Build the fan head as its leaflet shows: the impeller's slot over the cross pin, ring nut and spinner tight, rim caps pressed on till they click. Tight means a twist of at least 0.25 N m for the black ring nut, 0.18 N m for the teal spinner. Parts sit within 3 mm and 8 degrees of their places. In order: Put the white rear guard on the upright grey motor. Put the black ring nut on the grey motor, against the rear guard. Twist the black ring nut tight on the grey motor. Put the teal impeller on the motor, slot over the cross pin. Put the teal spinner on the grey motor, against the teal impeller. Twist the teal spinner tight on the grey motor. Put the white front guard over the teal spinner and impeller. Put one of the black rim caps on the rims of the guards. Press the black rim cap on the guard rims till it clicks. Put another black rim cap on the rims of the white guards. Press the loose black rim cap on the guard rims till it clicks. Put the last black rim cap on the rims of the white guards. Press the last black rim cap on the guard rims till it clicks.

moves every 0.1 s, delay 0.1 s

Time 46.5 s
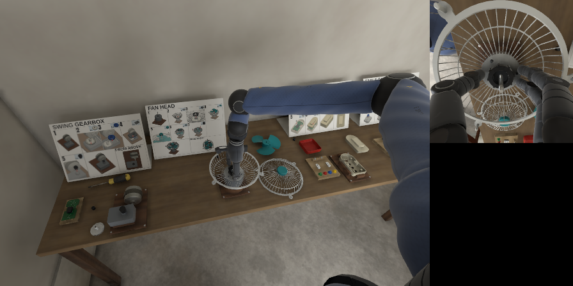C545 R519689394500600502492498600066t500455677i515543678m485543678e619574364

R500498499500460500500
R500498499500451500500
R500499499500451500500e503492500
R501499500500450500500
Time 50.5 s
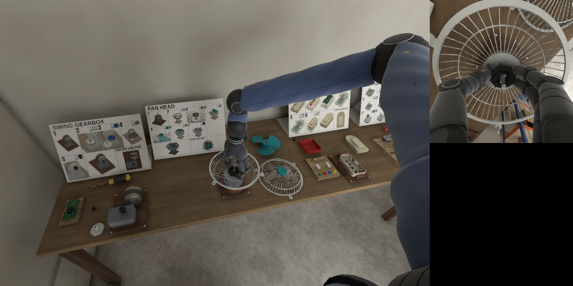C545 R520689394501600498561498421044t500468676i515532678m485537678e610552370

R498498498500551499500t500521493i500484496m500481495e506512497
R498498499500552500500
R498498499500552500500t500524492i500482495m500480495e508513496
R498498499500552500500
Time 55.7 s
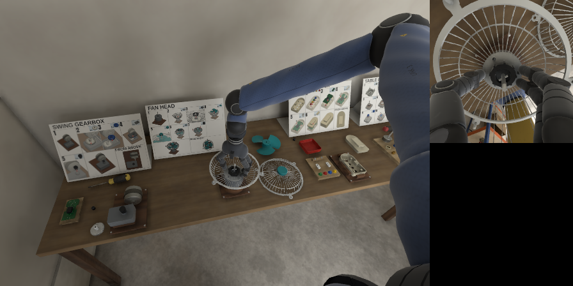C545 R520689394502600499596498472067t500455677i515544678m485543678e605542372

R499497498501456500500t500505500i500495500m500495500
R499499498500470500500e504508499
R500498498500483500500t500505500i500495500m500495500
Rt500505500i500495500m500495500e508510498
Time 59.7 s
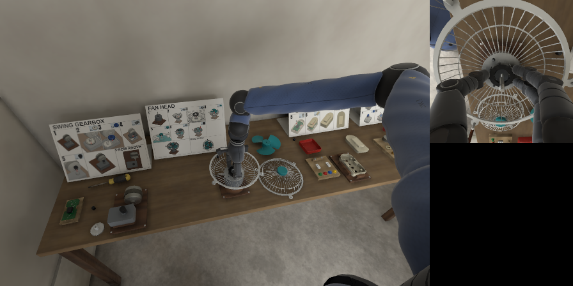C545 R520689393499600502485498599048t500464677i515532678m485537679e619568365

R500499499500501499500t500490500i500513500m500509499
Rt500492500i500514500m500506500
Rt500495500i500512500m500503500
Ri500503500
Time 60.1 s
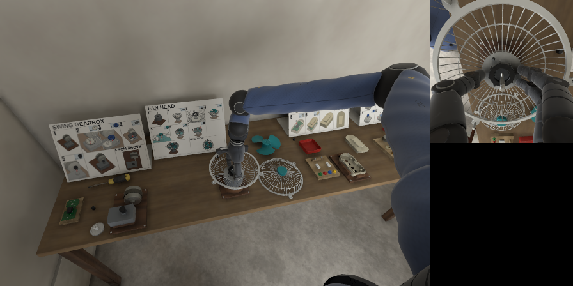C545 R520689393500600502486498599067t500455677i515544678m485544679e618568365

Ri500499500
Ri500497500
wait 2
R499498499500480500500
R500498499500460500500e502493500
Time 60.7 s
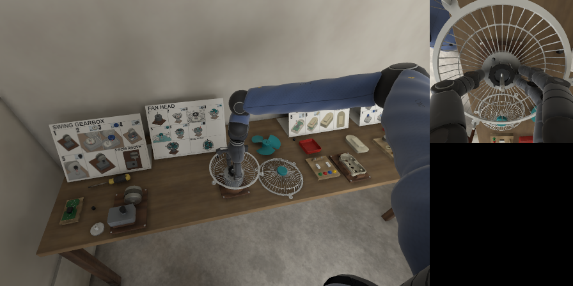C545 R520689393500600502486498599067t500455677i515544678m485544679e618568365

R500498500500451500500
R500499500500451500500e500491501
R500499500500451500500
R501499499500451500500e500490501
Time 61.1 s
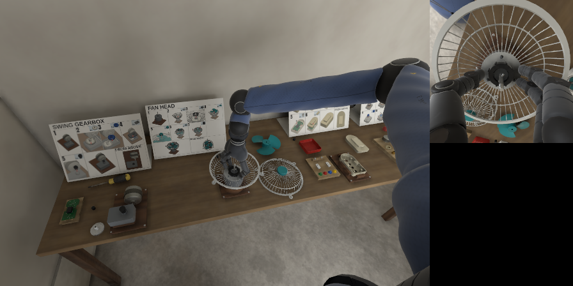C545 R520689394499600501430498572067t500455677i515544678m485544679e618564366

R500498500500451501500
R499498500500451500500
R499498500500451500500e495490503
R499498500500451500500
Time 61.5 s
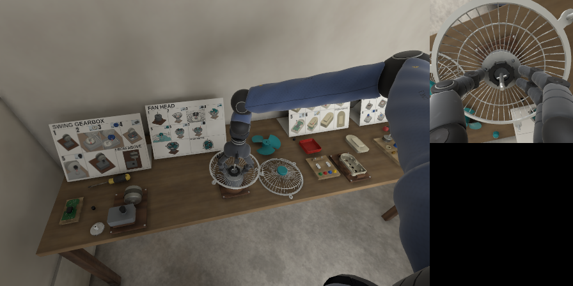C545 R521689394498600500400498508067t500455677i515544678m485544679e617560366

R499498500500451500500
R499499499500450500500
R498498500501450500500e494488503
R498498499500450500500
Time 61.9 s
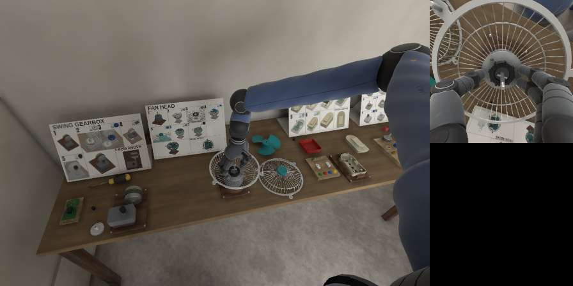C545 R521689394499600499414498448067t500455677i515544678m485544679e615556368

R498498499500450500500e493488504
R498498499500449500500
R499499499500448500500e491488504
R499499499500448500500
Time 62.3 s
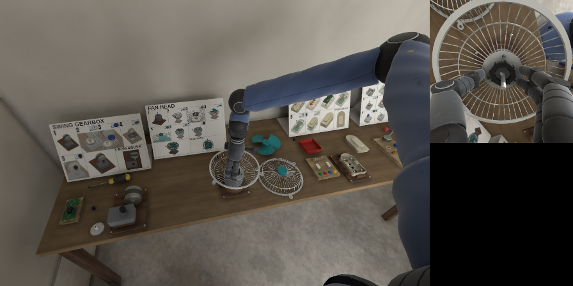C545 R520689394499600499480499402067t500455677i515544678m485544679e612551369

R498498499500449500500
R498498498500449500500e492488503
R498498498500448500500
R498498498500448500500e491486503
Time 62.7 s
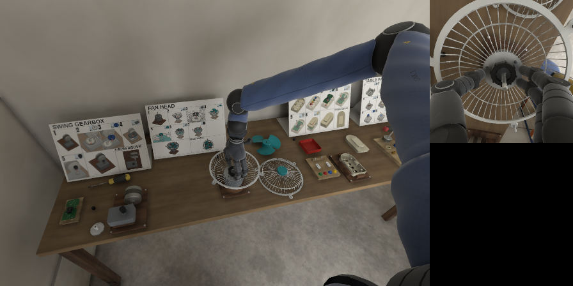C545 R520689394501600499552498415067t500455677i515544678m485544679e608545371

R499498498500449500500
R499499498500449500500e493486502
R499499498500449500500
R499498497500448500500e491486502
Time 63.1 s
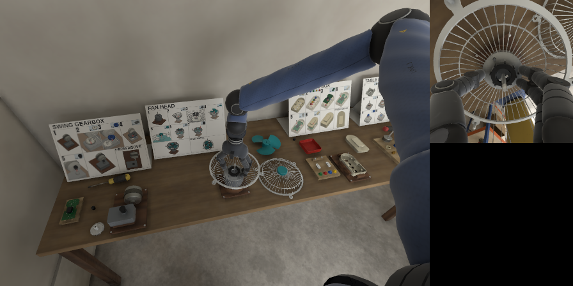C545 R520689394502600500596498473067t500455677i515544678m485544679e604539372

R500498497500448500500
R500498497500448501500
R500498498500449501500e491488501
R500498498500451500500t500505500i500496500m500495500
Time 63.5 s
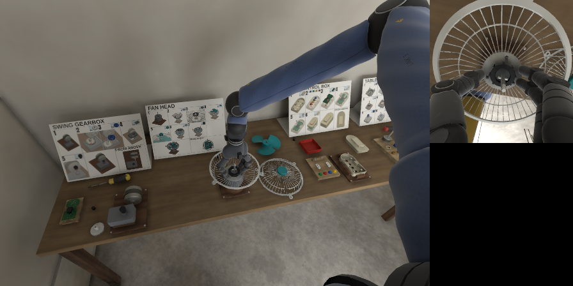C545 R520689393501600501589499546067t500455677i515544678m485544679e600533373

R499498499500463500500i500495500e499498500
R499499499500476500500t500505500i500495500m500494500e510510498
R501499499500489500500t500506500i500495500m500494500
Rt500506500i500495500m500494500
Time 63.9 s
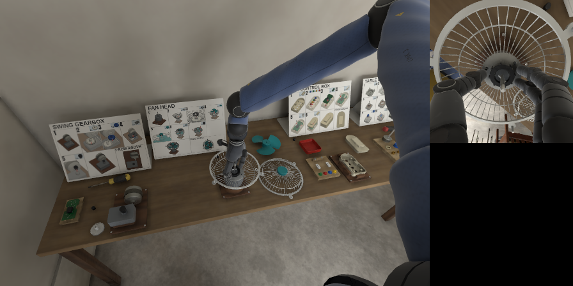C545 R520689393501600501552498586058t500459677i515540678m485539679e600531373

Rt500506500i500495500m500494500
Rt500500499i500495499m500493499
R499499499500503500500i500495500m500498499
R499499499500520500500i500495500
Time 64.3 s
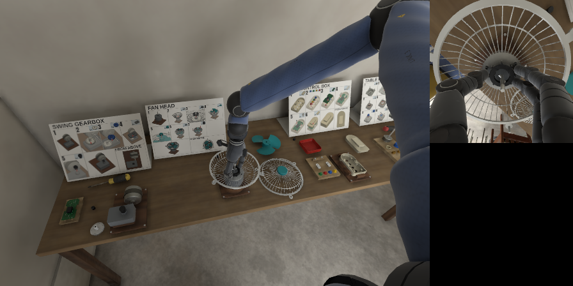C545 R520688393500600501549499587050t500462677i515535678m485535679e600531372

R499498499501538500500i500496500
R499499498501549500500t500507499i500496499m500493499
R499499498500552500500t500517496i500488496m500485496
R498499499500552500500t500526492i500481494m500478494e505516500
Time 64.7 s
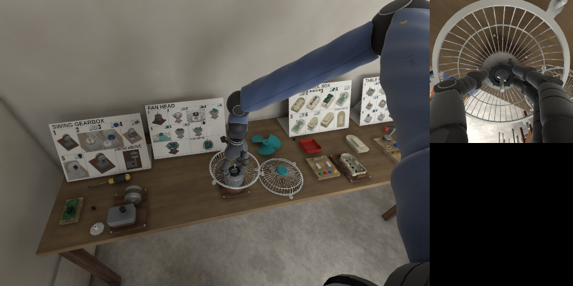C545 R520688394501600502582498557049t500462676i515532678m485535678e603536372

R498498499500553500500t500525492i500480494m500477493
R498498496500553499500t500524492i500481494m500474492
R499498496500494500500t500521493i500483495e500501500
Rt500517495i500489497m500470491
